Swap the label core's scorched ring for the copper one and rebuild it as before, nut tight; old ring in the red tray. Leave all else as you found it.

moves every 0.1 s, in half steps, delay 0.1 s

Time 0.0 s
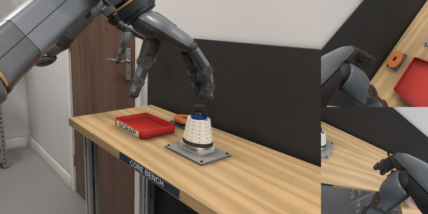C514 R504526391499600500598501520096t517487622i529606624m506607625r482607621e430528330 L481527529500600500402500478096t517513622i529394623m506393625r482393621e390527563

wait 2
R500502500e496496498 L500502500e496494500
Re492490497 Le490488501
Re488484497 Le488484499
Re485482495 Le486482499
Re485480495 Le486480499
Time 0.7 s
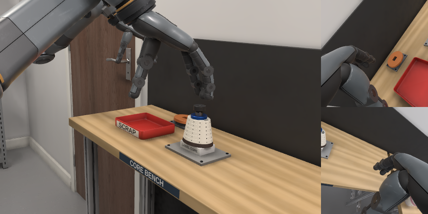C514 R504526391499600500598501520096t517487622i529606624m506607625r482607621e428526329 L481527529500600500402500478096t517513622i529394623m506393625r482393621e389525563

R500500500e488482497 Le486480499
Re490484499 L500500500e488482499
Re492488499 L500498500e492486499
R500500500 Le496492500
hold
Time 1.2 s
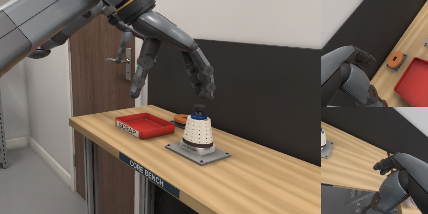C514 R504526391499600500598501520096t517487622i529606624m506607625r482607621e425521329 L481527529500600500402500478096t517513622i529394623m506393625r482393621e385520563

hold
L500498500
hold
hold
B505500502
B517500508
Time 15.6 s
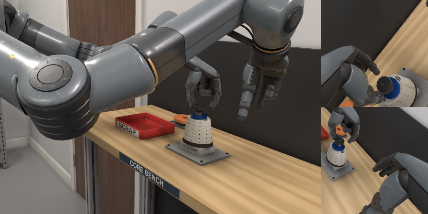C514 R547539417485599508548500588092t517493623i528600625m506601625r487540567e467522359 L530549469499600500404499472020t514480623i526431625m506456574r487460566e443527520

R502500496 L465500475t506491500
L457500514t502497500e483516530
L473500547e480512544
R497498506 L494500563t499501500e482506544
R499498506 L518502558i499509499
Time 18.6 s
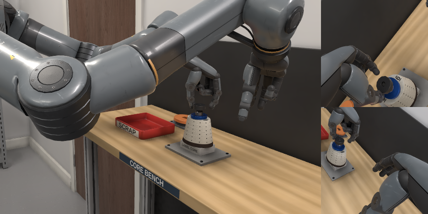C514 R547539417485599508548500588092t517493623i528600625m506601625r487540567e467522359 L530549469500600500404500472020t514480624i526431625m506456574r487460566e443527520

L465500475t507491500
L457502512t502497500
L470500545
R499498506 L494498563t499501500
L518502560i499509499e495490529
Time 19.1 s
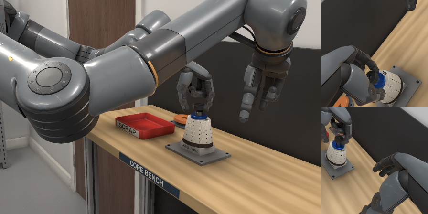C514 R547540415485598509549500587092t517493623i528600625m506601625r487540567e467522358 L524548463501600499404501474022t518477624i526421626m506456574r487460566e442531521

R497498508 L535500531i499511499
L539498488i500503500
R501502494 L529500449i500499500
L504500439
L480498442t506494500
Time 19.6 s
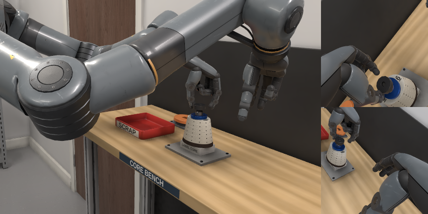C514 R547539416485599508548500588092t517493623i528600625m506601625r487540567e467522359 L531549468499600500404499472024t511483624i526430625m506456574r487460566e443527520

R502500496 L467500475t506492499
L459500514t502497500
R498498502 L473500547t500499500
R497498506 L492500563t499501500
R499498506 L518502556i499509499
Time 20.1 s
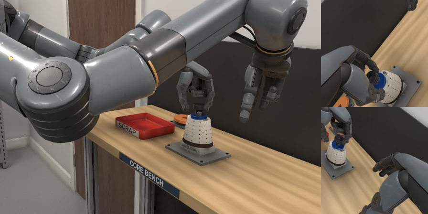C514 R547540415485598508549500587092t517493623i528600625m506601625r487540567e467522358 L524548463501600499404501473022t518477624i526421626m506456574r487460566e442530521

R499498508 L535500529i499510499
L539498488i500503500e522474478
R499502494 L529498453
R499502494 L504498445i500499500
R500500496 L479498452t506494500i500499500
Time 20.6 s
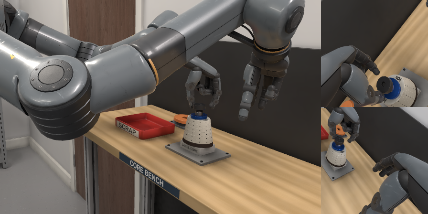C514 R547539416485599508548500588092t517493623i528600625m506601625r487540567e467522359 L531548468499600500404499472024t511483623i526430625m506456574r487460566e443527520

R502500496 L478500484t507491500
L488502519t502496500
L495500529t500499500
R499498506 L498500518t499501500
hold
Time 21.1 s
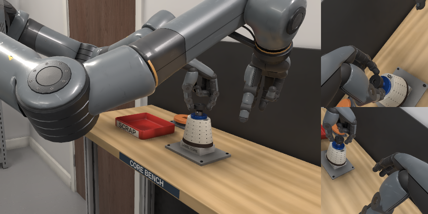C514 R547540415485599508549500587092t517493623i528600625m506601625r487540567e467522358 L528548465500600500404500472018t518477624i526430625m506456574r487460566e443529520

hold
hold
R500500500
L500498496
L500498478
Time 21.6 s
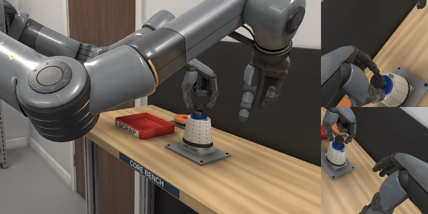C514 R547539416485599508548500587092t517493623i528600625m506601625r487540567e467522358 L528548466500600500404500472019t517478624i526430625m506456574r487460566e442529520

L495500470
L477500488
L470500519
L483500550
L506502562
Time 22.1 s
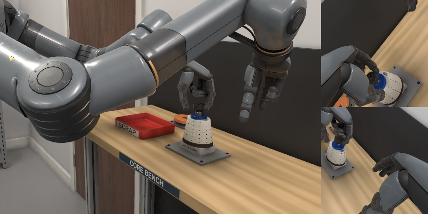C514 R547540415485598509549500587092t517493623i528600625m506601625r487540567e467522358 L524548462501600500404500473022t517478624i526423626m506456574r487460566e442530520

L527502544i499512499
L539498508i499508499
L537498466i500501500e525476467
L518500444e522480462
R500502496 L492500439i500498500
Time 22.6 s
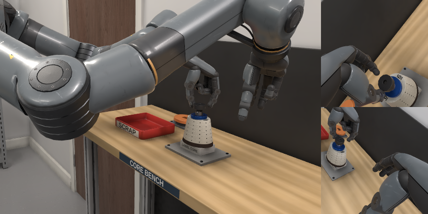C514 R547539416485599508548500588092t517493623i528600625m506601625r487540567e467522359 L530548469499600500404499472020t513481623i525431625m506456574r487460566e443528521

L471500457t507491500
R502502496 L459500494
R500498500 L463500532t501499500
R499496506 L482500558
L507502566
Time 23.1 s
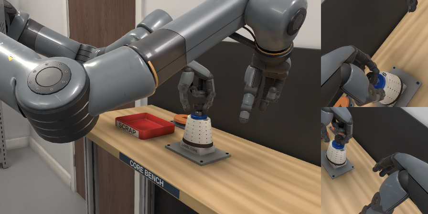C514 R547540415485598509549500587092t517493623i528600625m506601625r487540567e467522358 L524548462501600499404500473020t517477624i526426625m506456574r487460566e442530520

R499498508 L527502550t499500500i499511499
L537498510i499508499
L535498468i500501500
R501502492 L520500442
L492498439
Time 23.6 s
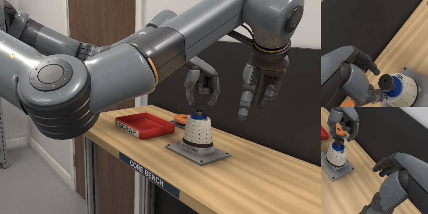C514 R547539417485599508548500588092t517493623i528600625m506601625r487540567e467522359 L530548469499600500404499472020t514480624i526431625m506456574r487460566e443528521

R500500496 L471500455t508492500e501504490
R500502496 L461500494
R500500500 L465500532t501499500
R499498506 L482500556
R499498506 L507502566
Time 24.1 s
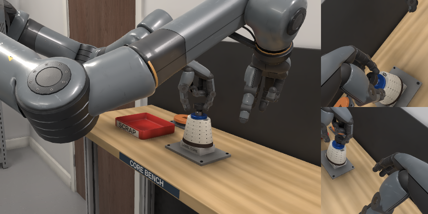C514 R547540415485598508549500587092t517493623i528600625m506601625r487540567e467522358 L525548461500600500404500473018t518478624i526429625m506456574r487460566e442530520

L527502548i499511499
R497496506 L537498510i499507499
R500500500 L535498468i500501500
R501502494 L518500444
L492500439
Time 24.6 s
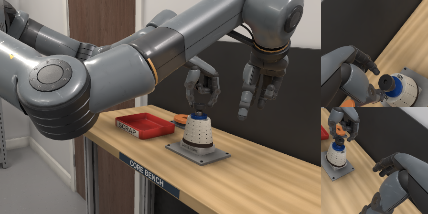C514 R547539417485599508548500588092t517493623i528600625m506601625r487540567e467522359 L530548469499600500404500472020t514480624i526431625m506456574r487460566e443528521

R502500496 L473500454t507492500i500499500
R502502496 L461500494
L463500530t500499500e482514538
R496498504 L482500558
R499498506 L507500566
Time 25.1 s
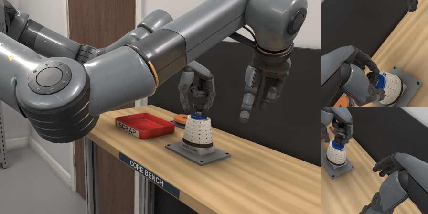C514 R547540415485598508549500587092t517493623i528600625m506601625r487540567e467522358 L524548462501600499404500473021t517478624i526425625m506456574r487460566e442530520

L527500546i499511499
R499496506 L537498510i499507499
L535500468i500501500
R501502494 L518500444
L492498439
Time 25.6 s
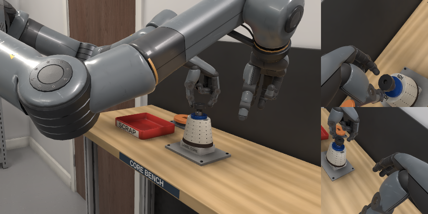C514 R547539417485599508548500588092t517493623i528600625m506601625r487540567e467522359 L530548470500600500404500472018t517478624i526431625m506456574r487460566e443528521

R499502494 L473500454t507492500
L461500492t504494499
L463500532t501498500
R499496506 L482500558e481508546
L507502566t499501500
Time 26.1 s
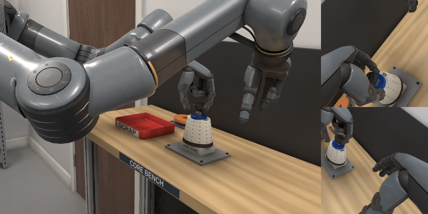C514 R547540415485598508549500587092t517493623i528600625m506601625r487540567e467522358 L524548462501600499404500473020t518477623i526426626m506456574r487460566e442530519

R499498508 L527502546i499511499
L539498508i499507499
L537498466i500501500
R501502494 L518500442i500499500
R499500494 L492500441t503497500i500498500
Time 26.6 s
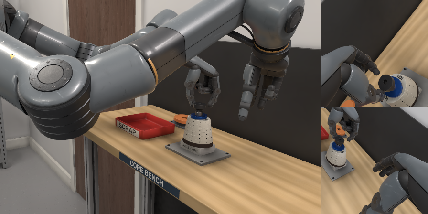C514 R547539416485599508548500588092t517493623i528600625m506601625r487540567e467522359 L530548469499600500404499472021t514481624i526431625m506456574r487460566e443527521

R500500496 L474500462t505491500
L460500498t502496500
L461500532t500499500
R498498504 L482500556e481510546
L506502562
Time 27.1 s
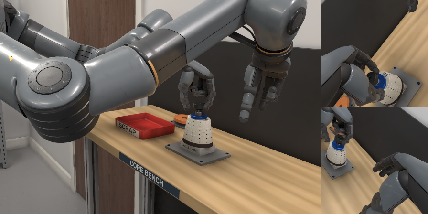C514 R547540415485598508549500587092t517493623i528600625m506601625r487540567e467522358 L524548462501600500404501473021t517478624i526424626m506456574r487460566e442530520

L526500540i499512499
R498498502 L539498504
L537498464i500501500
L519500448
R500500496 L491500451i500498500
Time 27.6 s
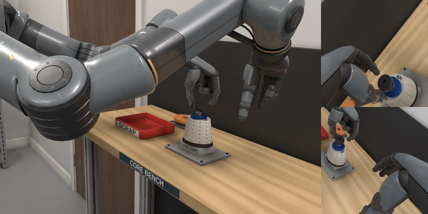C514 R547539416485599508548500588092t517493623i528600625m506601625r487540567e467522359 L530548469499600500404499472022t513482624i526431625m506456574r487460566e443528520

L479500474t504491499
L481502508
L491500529t501499500
R500500504 L496500524t500501500
R500500502
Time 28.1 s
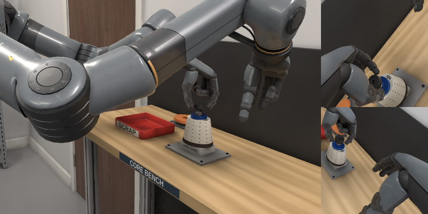C514 R547539415485599508549500587092t517493623i528600625m506601625r487540567e467522358 L528548465500600500404500472018t517477623i526429625m506456574r487460566e443529519

hold
hold
hold
Lt500499500i500501500
Lt500494500i500507500
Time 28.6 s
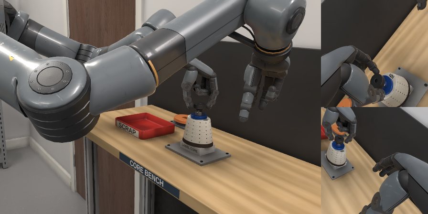C514 R547540416485599508548500587092t517493623i528600625m506601625r487540567e467522358 L527548466500600500404500472019t517478623i526429625m506456574r487460566e442529520

Lt500489500i499511500
Lt500499500i500501500
Lt501495499i500505498m500500498r500500498
Lt502490497i499510496m500500497r500500497
Lt502488497i499513496m500500497r500500497
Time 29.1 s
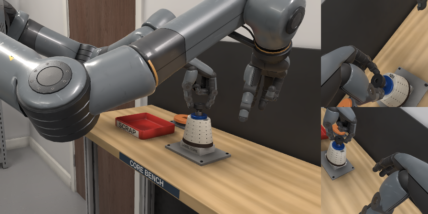C514 R547539416485599508548500587092t517493623i528600625m506601625r487540567e467522358 L527548466500600500404500472015t517476624i525432625m506456574r487460566e442529520

Lt502485497i499515496m500500497r500500497
L498498500500498500500m500500497r500500497
L498498500500488500500m500500497r500500497
L498498500500474500500m500500497r500500497
L498496500500456500500e515488468
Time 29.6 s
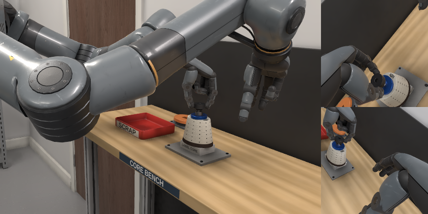C514 R547540416485599508548500587092t517493623i528600625m506601625r487540567e467522358 L527548466500600500405500469013t516474624i525432625m506456569r487460561e443529519

L498496500500440500500m500500497r500499498e522470464
L498496500502442500500t502486496i499516495m500500497r500499498e523462470
L498498498502456500500m500500497e518466478
L498498500500476500500t503485496m500499498r500499499
L500498502500492500500
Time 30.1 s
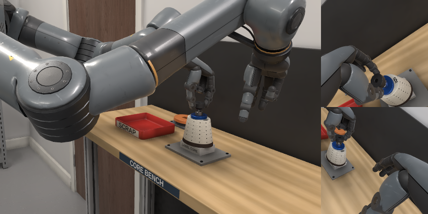C514 R547540415485599508548500587092t517493623i528600625m506601625r487540567e467522358 L527547465500600500428500431013t516474623i525433625m506456564r487459557e447523512

L498498502500498500500
L498500500
hold
L500498500
L500486502e505482508
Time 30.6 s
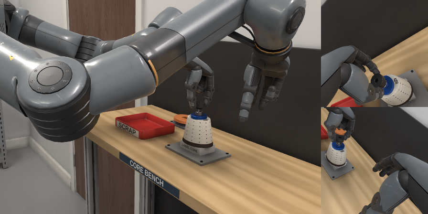C514 R547540416485599508548500587092t517493623i528600625m506601625r487540567e467522358 L527547465500600500431500428014t516474623i525433625m506455563r487458557e448522511

L498474502e508468515
R495508513500504500500 L476474504500508500500e499486530
R491518529500510500500 L447482509500514500500e487510548
R485532550500518500500 L421496516500522500500
R479542568500524500500 L406506522500526500500
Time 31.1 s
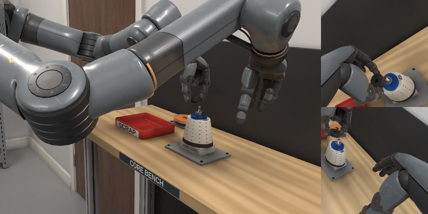C514 R546542418485598509551500586092t517493623i528600625m506601625r487540567e466523358 L522542466500600500427500432014t516474623i525433625m506455563r487458557e447519517

R474552581500530500500 L406526522498530502500
R473556587500532500500 L417544516498530502500
R472558585500530500500 L439564512500526502500e451534555
R472558583500526500500 L457578508500522502500e454528545
R469554575502520500500 L470584505500520502500e457526536
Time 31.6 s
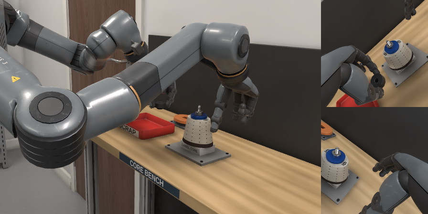C514 R540555439488599512572500569092t517493623i528600625m506601625r487540567e463534362 L500551471501600500412500452014t516474623i525433625m506455563r487458557e435530535

R469548568502514500500 L476584504500520500500
R466548560500510500500 L478580504500518500500
R467542554500506500500 L480572502500514500500
R472534543 L486556501500510500500
R479524530500502500500 L494538501
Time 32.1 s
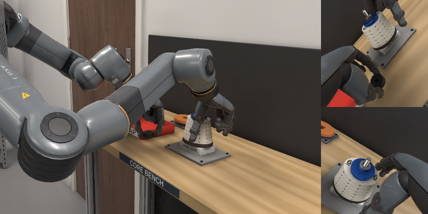C514 R531568457490598514580500559092t517493623i528600625m506601625r487540567e460542369 L493573472500600500405500468014t516474623i525433625m506455563r487458557e425537542

R489514515 L498520500
L500508500498500500500
L500500500
hold
Rt500503500i500498500m500498500 Lt504487497i499513496r500499499
